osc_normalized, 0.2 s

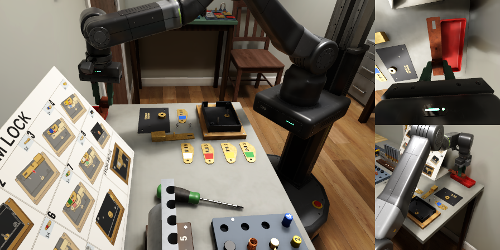R 742 -255 92, 5 -4 -100, 82 -56 6, 28. Base. Camera 942 434 489, -50 -65 -58, -81 59 3

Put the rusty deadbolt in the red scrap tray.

[0.192, -0.080, -0.049, -0.010, -0.018, -0.009, 0.99, 0.000, 0.000, 0.000]
